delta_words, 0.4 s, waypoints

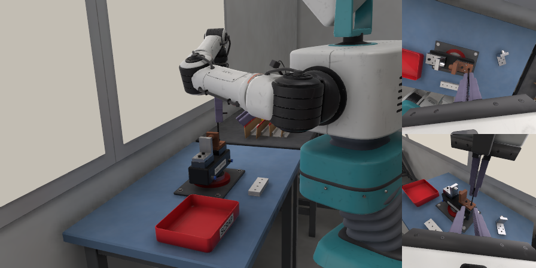R 121 306 1219, -80 57 -16, -19 0 98, 24. L 44 293 1214, 0 100 1, 1 -1 100, 4. Base. Camera 1355, -2 27 96, 100 6 0

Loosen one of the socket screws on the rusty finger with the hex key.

R up 1 L left 2 away 4 ccw 52 close 4 B500500500
